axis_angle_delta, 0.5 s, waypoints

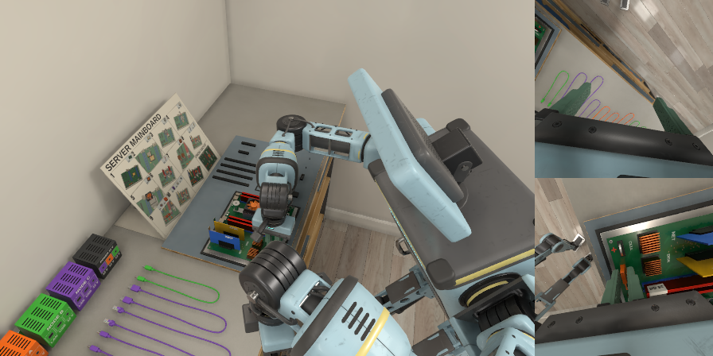R 445 -174 52, 0 0 -100, 87 -49 0, 13. L 526 199 299, 0 0 -100, 0 100 0, 110. Base. Camera 585 462 947, -14 -71 -69, -98 18 0

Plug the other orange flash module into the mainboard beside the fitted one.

right position: -0.3 -1.1 2.8
left position: 0.0 0.0 0.0
base: 0.0 0.0 0.0
